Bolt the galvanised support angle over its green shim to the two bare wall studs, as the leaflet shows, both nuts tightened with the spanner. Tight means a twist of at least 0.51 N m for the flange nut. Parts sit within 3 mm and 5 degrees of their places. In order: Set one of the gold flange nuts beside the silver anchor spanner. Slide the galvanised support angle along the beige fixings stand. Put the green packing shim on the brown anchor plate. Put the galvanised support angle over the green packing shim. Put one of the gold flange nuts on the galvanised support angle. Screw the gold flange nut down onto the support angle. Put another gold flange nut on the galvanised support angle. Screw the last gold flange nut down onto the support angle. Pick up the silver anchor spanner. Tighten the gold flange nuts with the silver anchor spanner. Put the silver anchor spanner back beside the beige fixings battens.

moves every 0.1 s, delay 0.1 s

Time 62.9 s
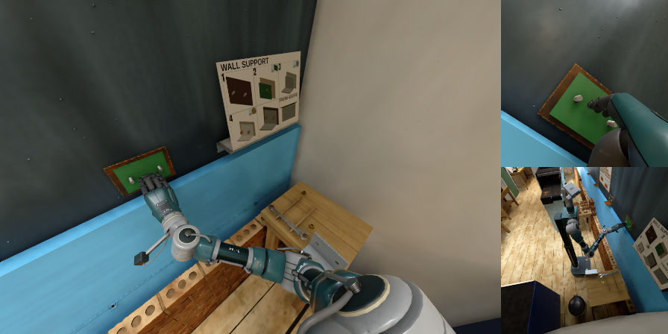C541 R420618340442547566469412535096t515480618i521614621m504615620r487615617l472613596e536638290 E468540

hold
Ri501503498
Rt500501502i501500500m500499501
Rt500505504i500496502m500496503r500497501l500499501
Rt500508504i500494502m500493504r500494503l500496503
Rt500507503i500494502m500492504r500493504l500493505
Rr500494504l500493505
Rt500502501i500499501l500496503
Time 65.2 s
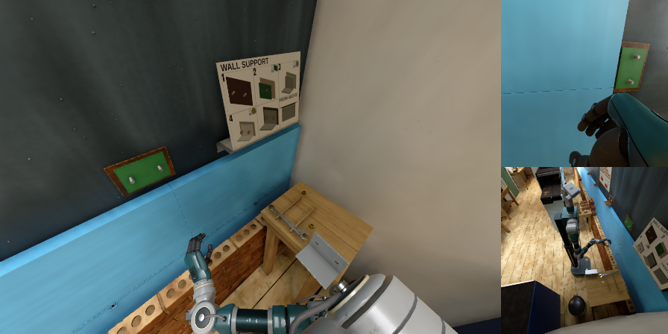C541 R461668323522532592422449536029t515525624i521569625m504569625r487570622l473574610e551647263 E468540

R539527509492514471500t500505499i500497499m500499500l500498500
R539523509491514471500t500501500i500499500m500498500e502500495
R540520507489513471500t500502500m500499500e502500497
R540517506488512472500t500504499i500497499m500499499
R542515503487511472500t500501500i500499500m500499500
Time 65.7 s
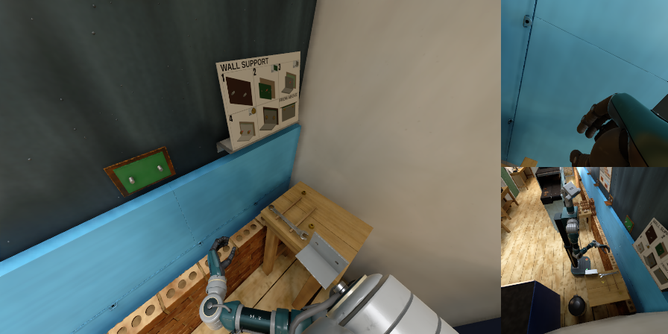C541 R483682328558522578420498560024t515527624i521565625m504567625r487566622l473569610e552647259 E468540

R542513499486511472500i500501500
R544511495485510472500
R544510491484510473500
R545508488483509473500
R545507483482509473500
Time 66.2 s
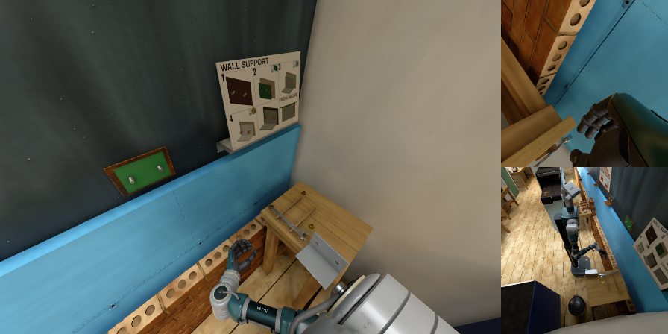C541 R506688326578506562444549566023t515528624i521566625m504566625r487566622l473568610e554647256 E468540

R547506479482508473500
R547505474481507474500e517495494
R548504470480506475500
R549503467479505475500e520494484
R550503464479505475500e515495466
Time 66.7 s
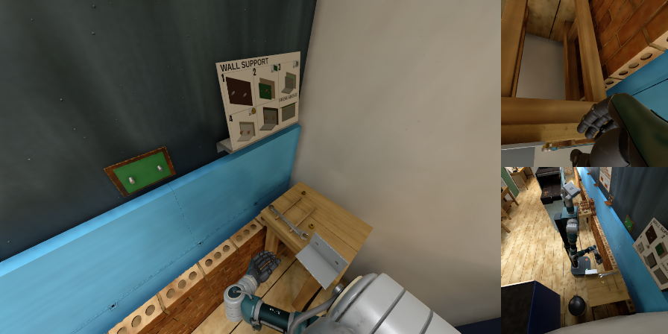C541 R532691314583485553488589545023t515528624i521566625m504566625r487566622l473568610e564644250 E468540

R550503461479504475500e511494452
R547502461480502477500e510491453
R530501474487501485500e507493471
R511500490495500494500e503497489
hold
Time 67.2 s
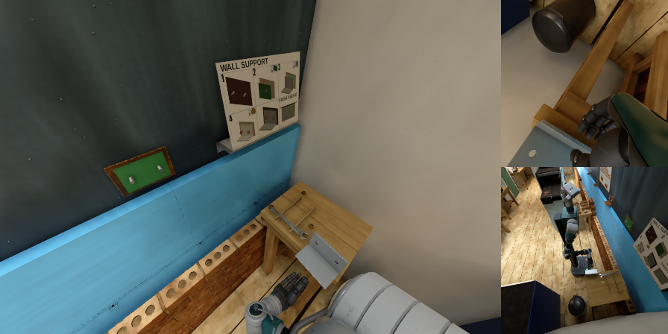C540 R553691299578473556522596516023t515528624i521566625m504566625r487566622l473568610e568641235 E468540

hold
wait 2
R499500500
hold
R499501501
hold
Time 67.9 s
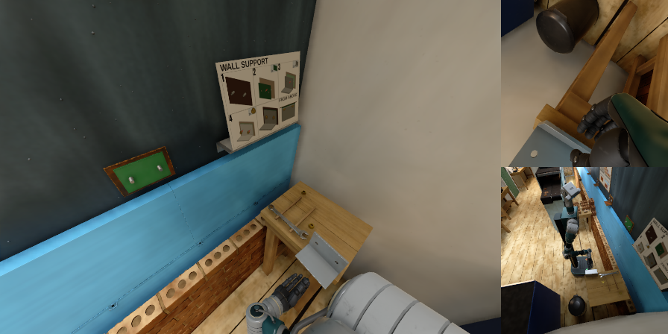C540 R553691298578472557523596516023t515528624i521566625m504566625r487566622l473568610e568641234 E468540

R499500500
hold
R505500503
R515500511
R523500517
R524500518499500500500
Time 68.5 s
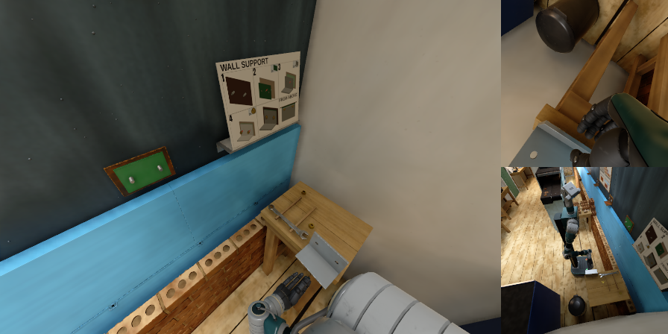C540 R556691301578472557523596516023t515528624i521566625m504566625r487566622l473568610e569641235 E468540

R522500516
R521499515
R516499511
R508500506
hold
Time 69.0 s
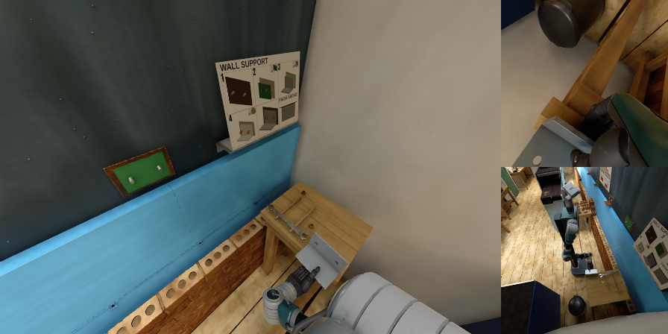C540 R567691309578473557523596515023t515528624i521566625m504566625r487566622l473568610e575638239 E468540

hold
hold
Rt500504500i500496500m500495500r500495500l500494500
hold
Rt500504500i500496500m500495500r500494500l500494500
Rt500504500i500495500m500495500r500494500l500494500
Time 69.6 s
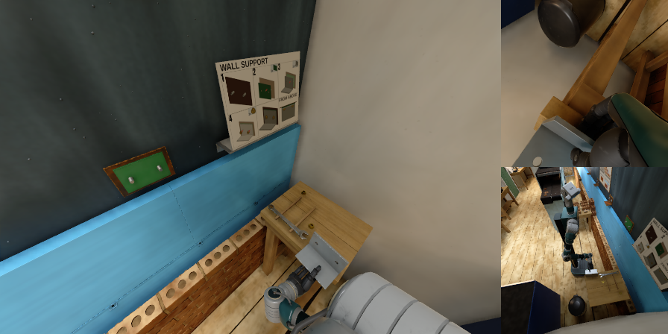C540 R567691309578473557522596515017t515530624i521563625m504562625r487562622l473564610e576638239 E468540

Rt500504500m500495500r500494500l500494500
Rt500504500i500495500m500495500r500494500l500494500
Rt500504500i500495500m500499500r500494500l500494500
Rt499504500i500495500r500499499
Rt500501499i500499499m500498499r500498499
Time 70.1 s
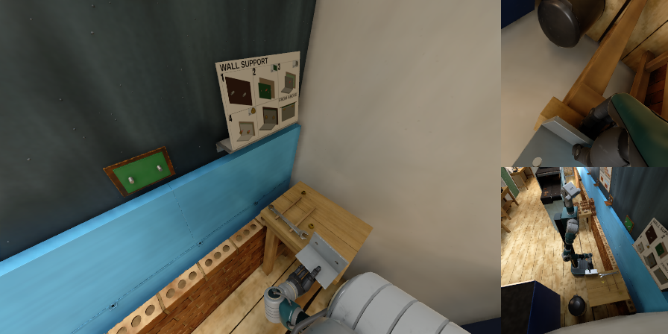C541 R567691309578473557522596515007t516536624i521557626m504557626r487555623l472555610e576638239 E468540

Rt501511496i499494497m500495498r501496498
Rt502522491i499488495m500492497
Rt503529486i499484493m500490495r501495498
R499499499t503528487m501491496r501495498
Rm501491496l500499500
R499497499501500499500
R499495499502500498500
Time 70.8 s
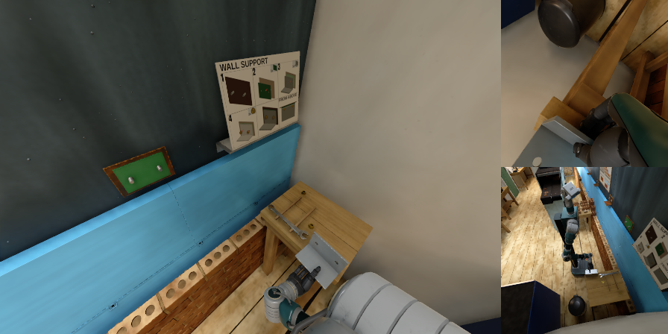C541 R567691309578473557522596515003t515538624i521555625m504556625r487555622l472553610e576638239 E468540

R499491499503500498500i499484493
R499486500503500498500
R500483500503500497500m501488495l500499499
R501481501
R501482500
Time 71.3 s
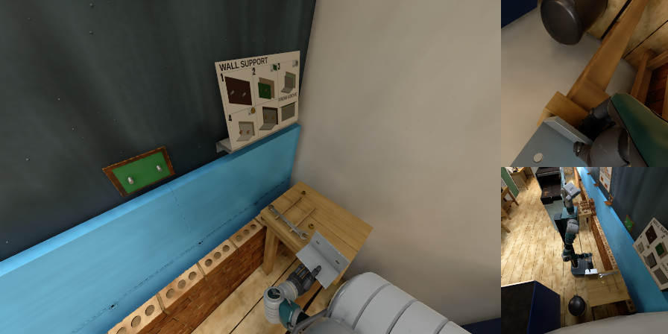C541 R567687308577470557525595516003t516539623i522557625m504557626r487556622l472552609e577637238 E468540

hold
hold
R500497500
hold
hold
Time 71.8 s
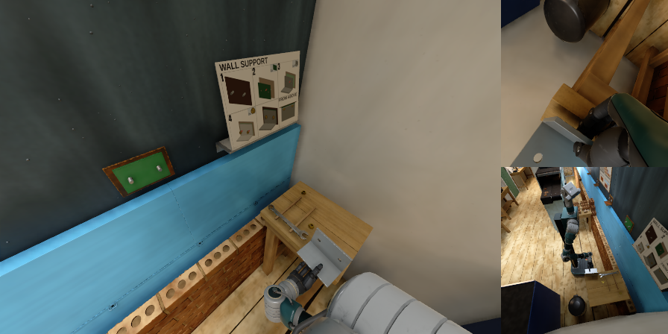C541 R567684309577470557525595516003t516539623i522557625m505557626r487556622l472552609e578637238 E468540

hold
R500496499t503526488i498482492m500487494r501493497l501499500
hold
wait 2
R487483504502496498500
R472470508503491498500
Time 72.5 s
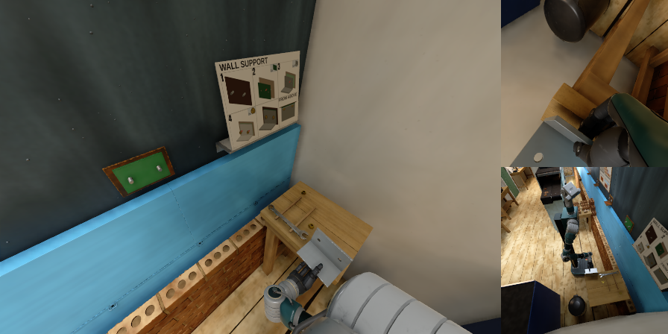C541 R567683309577470557525595516003t516539623i520557625m504558626r488555622l473551609e578636238 E468540

R458465511503487499500t503527487i500482493m500488495r500495498
R452470512502485499500
R450471513502483499500
R451471513503483499500
R451471512503483498500
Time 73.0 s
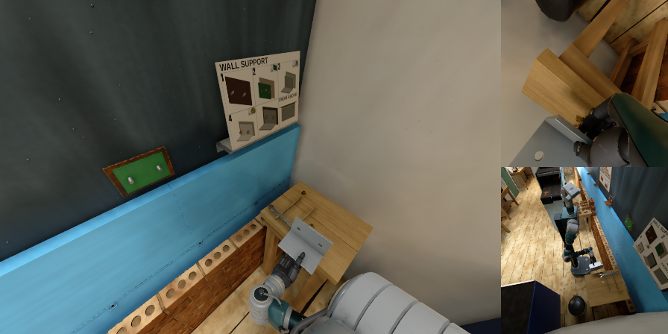C541 R547670315563470572521595522003t516540623i521558626m503558626r487556622l473551609e577638242 E468540

R451471511503483498500
R450470510503482499500
R451469509503482500500
R451469508503481500500
R452468507503481499500
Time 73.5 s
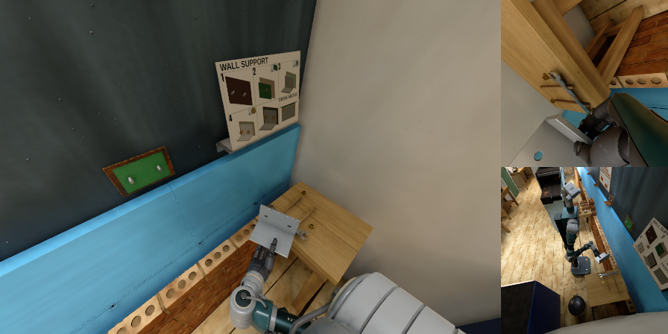C541 R521657321538469587513595528003t516540623i521558626m503558626r487556622l473551609e572641248 E468540

R452468506503480499500
R451468506503480500500e491502522
R451469506503480500500e490501523
R451469506502480500500e488501524
R451469506502479500500
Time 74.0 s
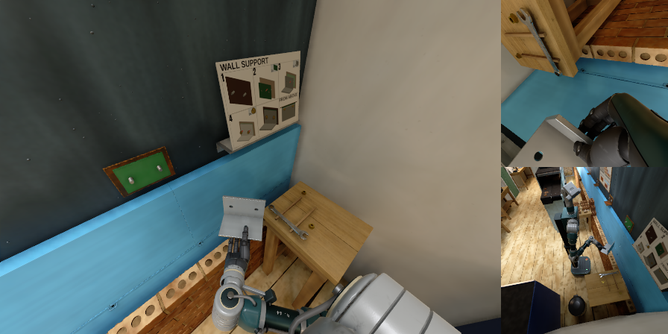C541 R495643325506468594504595532003t516540623i521558626m503558626r487556622l473551609e566643257 E468540

R450470506503479501500
R449471506503479501500
R449471507502480501500
R448472508502479501500t503526488i499481492m502488495l499500500
R448473509502479501500
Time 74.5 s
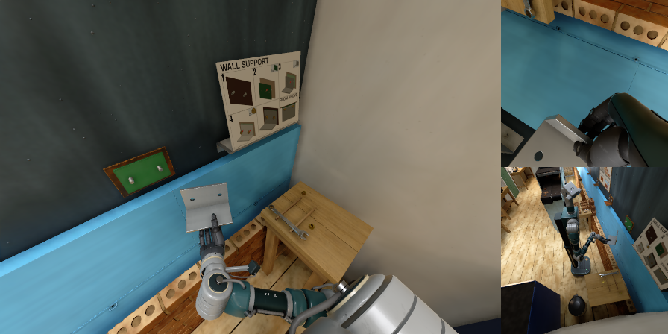C541 R466629328469468589492595531003t516540623i521558626m503558626r487556622l473551609e555643273 E468540

R448474509502480501500
R448474510502480502500
R450476511502482502500
R455480513502484502500
R465486516501490502500
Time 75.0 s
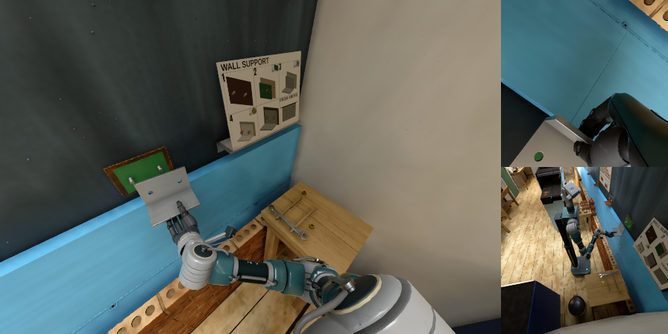C541 R440619333441467574482594528003t516540623i520558626m504558626r487556622l472551609e544638289 E468540

R476491518
R487494512t502526487r502494498l501500500
hold
hold
hold
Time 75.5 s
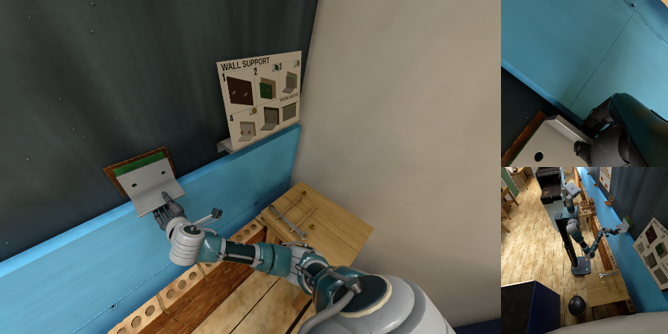C541 R431617339437467570481594527003t515540623i519558626m504558626r488556622l473552609e540636293 E468540

hold
hold
R498496502501499502500
R496495503
hold
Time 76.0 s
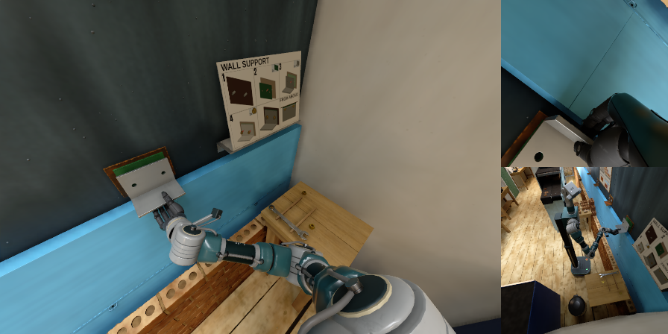C541 R431617339436467570480594527003t515540623i519558626m504558626r488556622l473552609e540636294 E468540

hold
hold
hold
R500496499
hold
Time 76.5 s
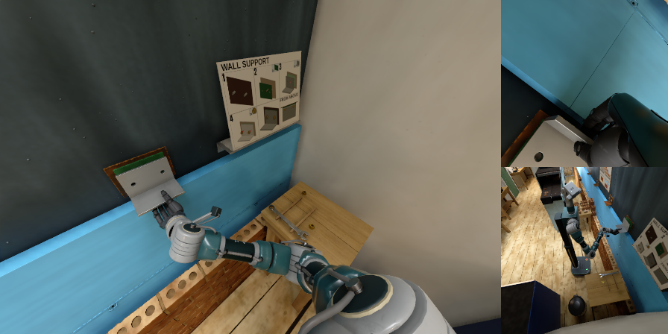C541 R431616340436467570480594527003t515540623i519558626m504558626r488556622l473552609e539636294 E468540

Rt503525488l501499499
R500495498501500503500
hold
hold
hold
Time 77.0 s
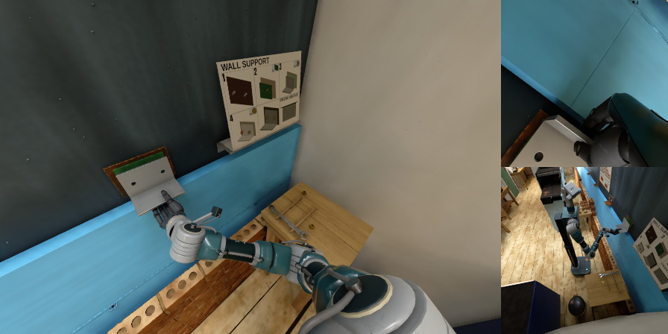C541 R431616340437466570479594527003t515540623i519558626m504558626r488556622l473551609e540636293 E468540

Rl499500500
R499497499502500501500
R499497498502500500500
R499497498
R499496498501500500500
hold
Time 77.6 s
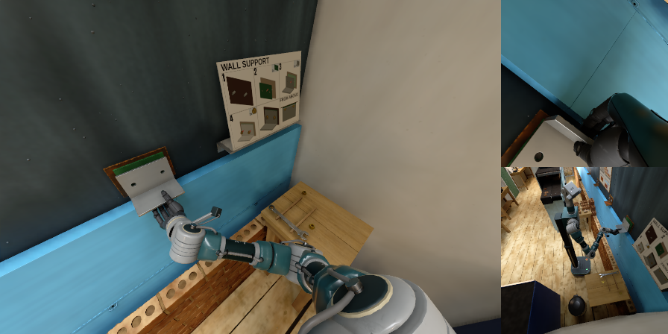C541 R431616340436466569480594528003t515540623i519558626m504558626r488556622l472552609e540636294 E468540

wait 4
R499497498
hold
hold
hold
R500495499500500503500
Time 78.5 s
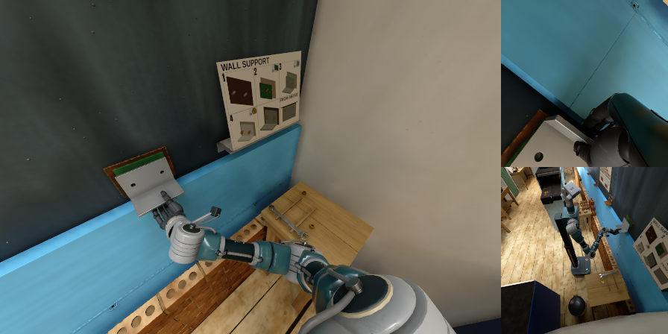C541 R431617339436467569481594528003t515540623i519558626m504558626r488556622l472552609e539635294 E468540

hold
R500495499500500503500
hold
hold
R499496500t504525488m500487494r500494497l501500500
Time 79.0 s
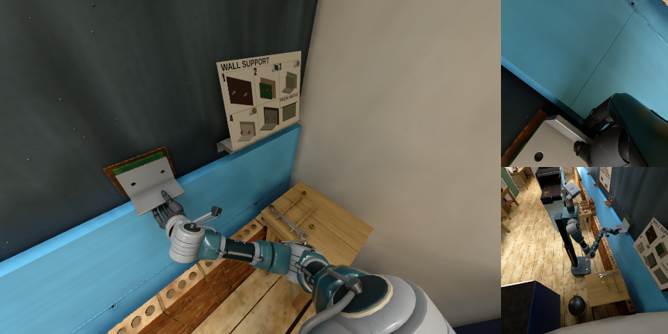C541 R431616339436467570480594526003t515540623i519558626m504558626r488556622l472552609e539635294 E468540

hold
R498496501
R497496501501499502500
R496496502
R497496502
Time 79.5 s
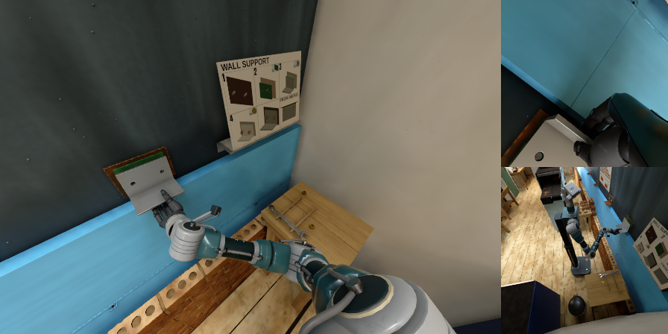C541 R430616341436467569479594526003t516540623i519558626m503558626r487556622l473552609e539635295 E468540

R498497501
R498496500
Rt503525488r501496498
hold
R499496498
R502496495
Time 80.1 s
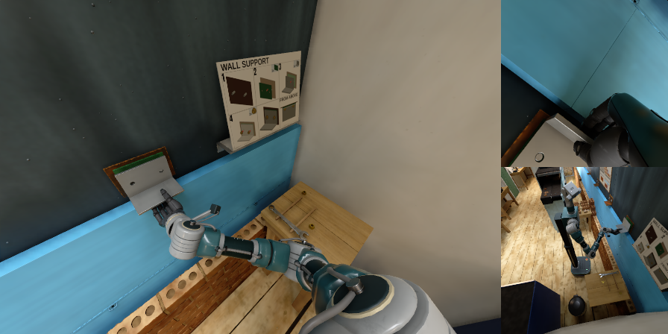C541 R429616341436467569479594526003t516540623i519558626m503558626r487555621l473552609e539635295 E468540

R504496493i500480492r500497499
R504496493
hold
hold
hold
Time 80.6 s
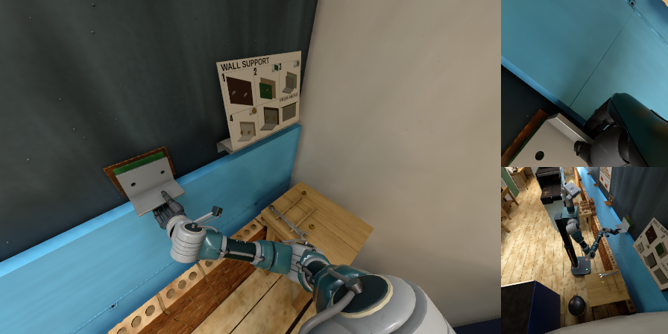C541 R431616339436467569480594526003t515540623i516558625m502558626r487556621l473552609e540635294 E468540

hold
hold
R499496499503503500500
R499496500504504498500t502525488m502487494
R498497499504503498500
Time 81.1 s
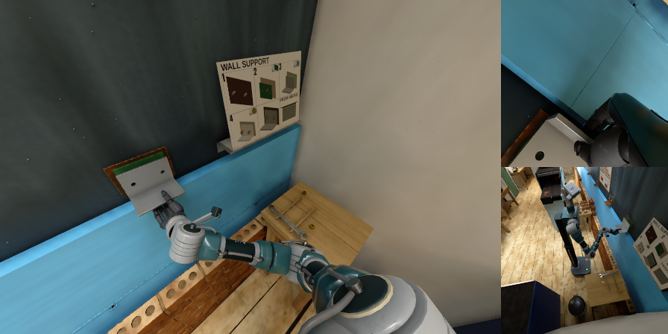C541 R431616340437467570483594529003t515540623i516558625m502558626r487556621l473552609e538636294 E468540

hold
R500496499501501502500
hold
hold
R499497498500499503500
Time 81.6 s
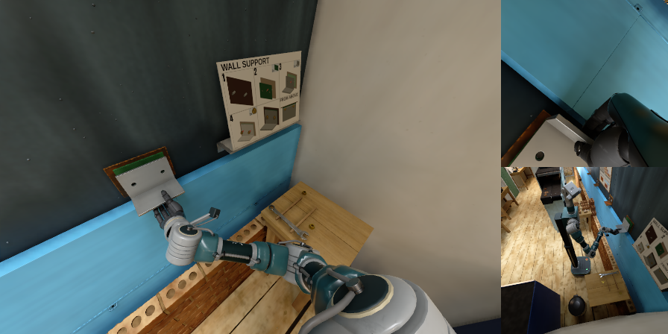C541 R431616340438467571484594530003t515540623i516558626m503558626r487556621l473552609e538636294 E468540

R499497498499499504500
R500496499i504479491r501497499
hold
hold
Rt501525488i497481492
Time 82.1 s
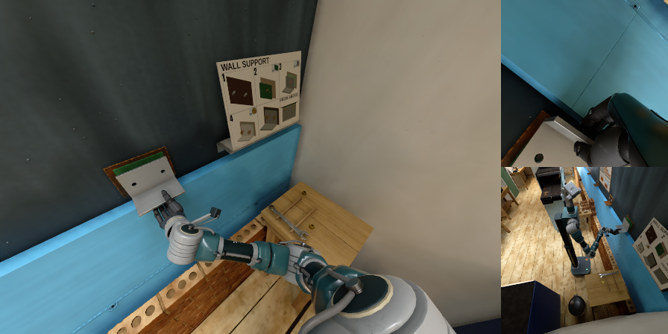C541 R431616340438467571482594528003t515540623i524557626m503558626r487557622l473553609e538636294 E468540

R499496498501499502500
R499496497499498504500
R499496497497497505500
hold
R499497499
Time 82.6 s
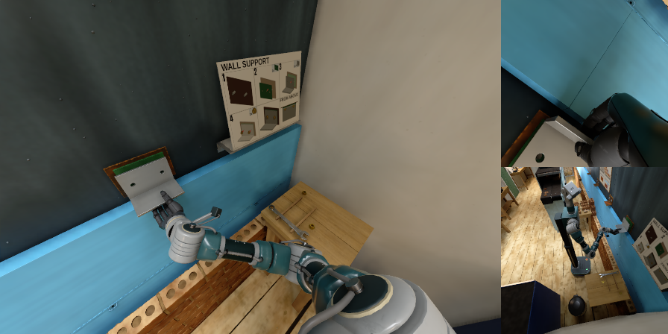C541 R431616339437468570479595524003t514540623i519558626m503559626r487557622l473553609e539636294 E468540

hold
Rt504525488i501480491
hold
R499496499
R499496501502501501500i494482493
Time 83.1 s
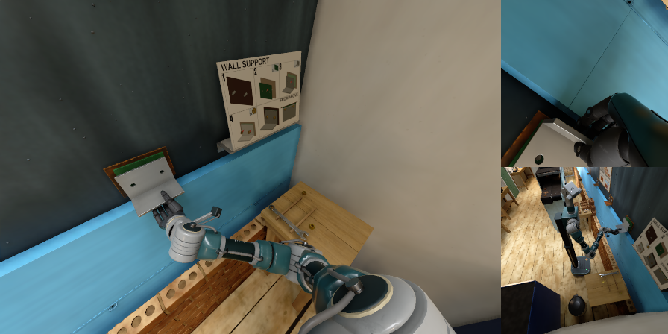C541 R431616339437468570479595524003t515539623i527556625m503558626r487557622l473553609e539635294 E468540

R498496502
R497496502
R496496501t504526488i496480491
R496496502
hold
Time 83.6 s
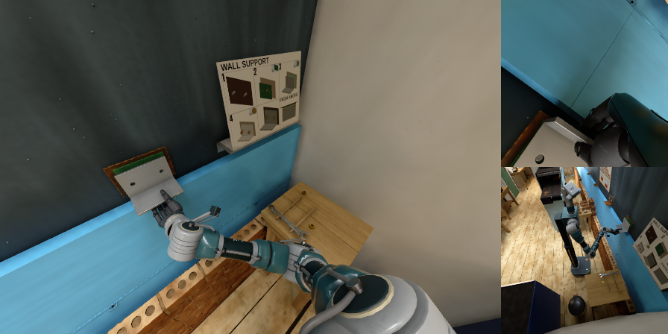C541 R429616341437467571479594525003t514540623i517558626m503559626r487557622l473553609e538635295 E468540

hold
hold
hold
R497496502
R494496506
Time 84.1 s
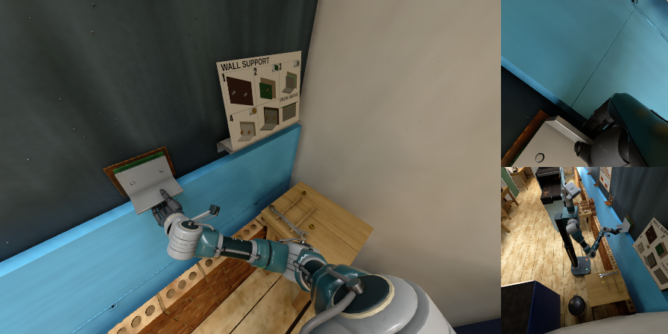C541 R429616342437467571480595525003t514540623i516558626m503558626r487557622l473552609e537635295 E468540

R492496508502500502500
R493497506e493500500
R495497503501500502500t505525488m502486494r500497499l499499500
R497496501
hold
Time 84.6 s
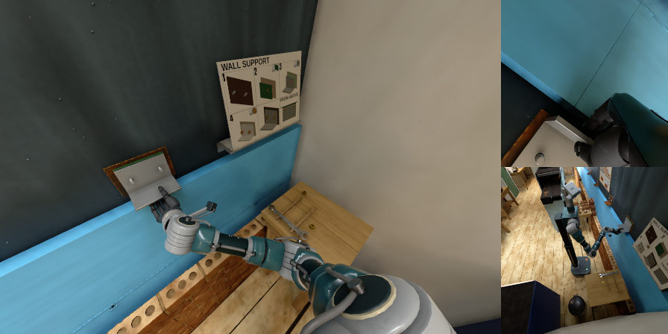C541 R426616345437467570479594526003t515540623i516558626m504558626r487557622l473552609e535635295 E468540

hold
R499499500500500500500t502513495i503489496m500493497r500498500
Rt500501500i500500501m499500500r501500500
Rt500499500i499501500m500501500r500501500l500501500
Rt500498500i498501500m500502500r500502500l499502500
R499499500t500498500i499501499m501502500r500502500l499502500
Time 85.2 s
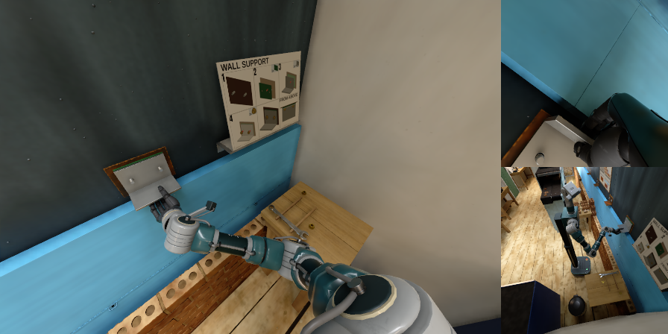C541 R426616345437467570480594526007t515539623i516561627m504561626r487559622l472553609e534634296 E468540

R500500498t500497500i500501499m500502500r500502499l499502500
R507500491t500491500i501506498m500507499r501506499l501513500
R514501482t500488501i503509499m500510499r500513499l501520499
R519503477t500489501i504509499m500506499r501512499l501516499
R519504476i504504500m500502500r500505500l501508500
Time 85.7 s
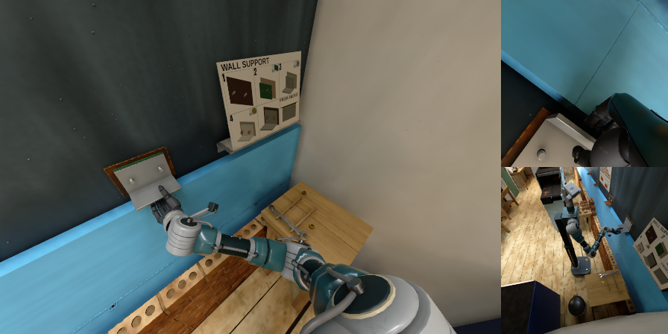C541 R430616341437466570479594526026t515528624i518569625m504570626r487569621l472570609e539636294 E468540

R519502478i502499500r500499500l500501500
R517501479l500499500
R511501486
hold
hold
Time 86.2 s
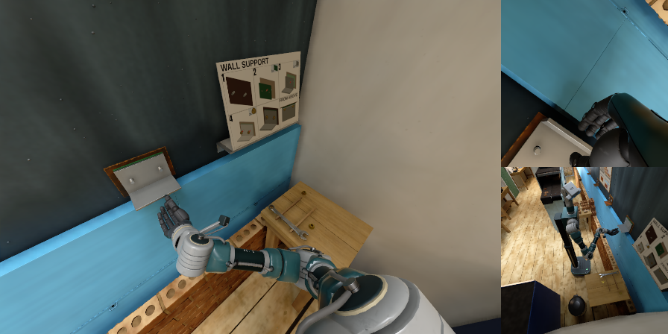C541 R437616333437467570479594526031t514524624i521570625m504570626r487571621l473573609e545637291 E468540

hold
R499499498
hold
hold
R499500498
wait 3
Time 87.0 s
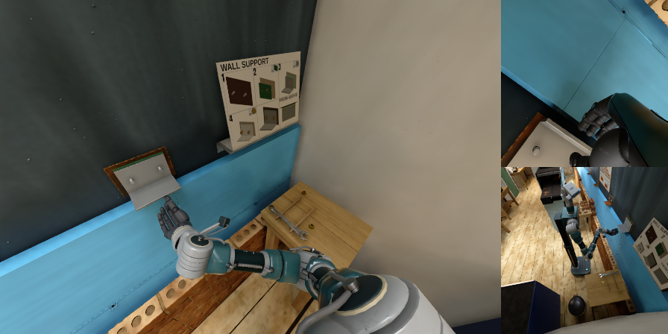C541 R437617332437467570479594526031t514524624i521570625m504570626r487571621l473573609e545637291 E468540

Rt500499500i500502501m500499499
Rt500491501i499510502m500491494r500494498l500498500
Rt500479502i497523502m501480479r501482487l503486496
Rt501470500i496529499m502475461r502470467l506469480
Rt501473497i496524496m502484459r502476452l506469462
Rm501496475r501490463l502482460
Rt500492498m500499491r500499479l500496474
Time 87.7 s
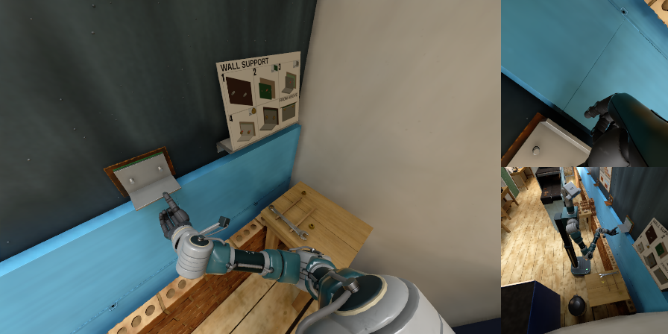C541 R437617332437467570479594526065t515493624i516602625m506544582r489539579l478539580e545637291 E468540

Rm500499495r501501494l501500490
Rm500499496l501500498
R501500499500501501500t500506501i499499500r500500498l501501497
R515504501501508506500t500512501i499494500l500501497
R533510503501517514500t500513501i500490500e514516464
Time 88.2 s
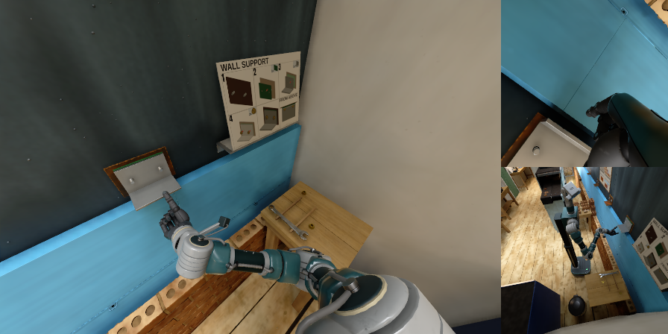C541 R437617332438466571479594526068t515489623i515600625m506543574r490540567l479538562e545637290 E468540

R545514504501523519500t500513500
R548514505502524522500t500513500
R546514506503524523500t500513500i500495499
R544515507503523523500t500513500i500489500
R542513507504521524500t500511500i500489500
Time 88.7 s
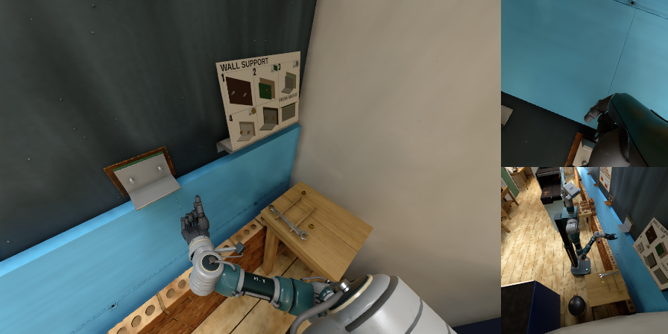C541 R462623337485450586460582541039t515512624i515587626m506543574r490540566l479539560e552645267 E468540

R542513508505520525500t500509500i500489500
R541512508505520526500t500498500i500499500
R539511508505519526500t501507499i501489499m500500499r500501499l500500498e497502489
R537511508505518527500t500501500i500496500m501500500r500500501l500500499
R536511509505518527500t500503500i500495500r500500501
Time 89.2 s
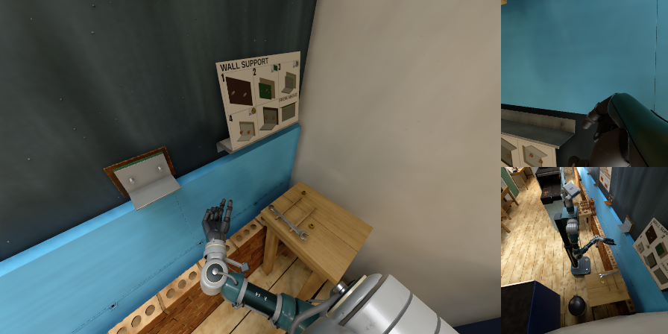C541 R483628341532448579448560560025t515519624i515576626m506543574r490540565l479539560e552647259 E468540

R535510509505518527500t500506499i500493499r501500500
R533509508506517526500t500499500i500499500r500501500l501500501e491501503
R532509509506517526500t500505499i500494499m499500500l501500500e495499513
R531509510507518526500t499498501i499503501l500500501e492500512
R530509510507518527500i499502500e490500511
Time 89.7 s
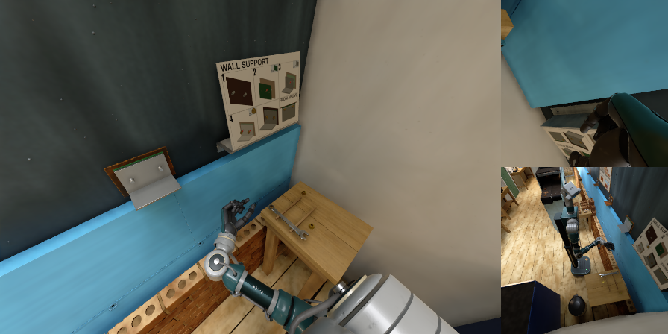C541 R504635346578470555450525583015t515525624i516567625m506543574r490541566l479539559e548647261 E468540

R529508508507518526500r500499500e493499514
R528508508508518526500t500499500e492499513
R528508509508518525500i500501500
R527509509509518525500
R527508508510518524500
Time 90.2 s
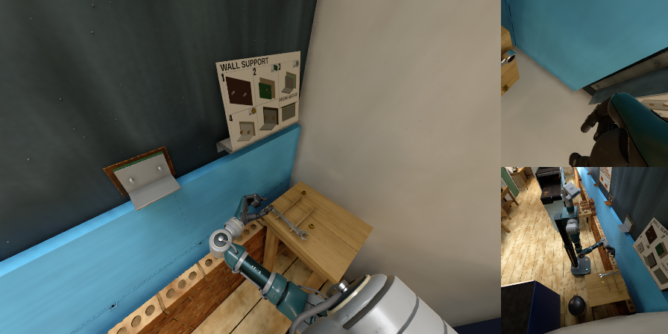C541 R519641350596501528472498596018t515523624i515570625m506543574r490540566l478539560e544647265 E468540

R527509508510519524500
R527510508510519524500
R526511507511519523500
R527511506512519523500
R528512505513518523500
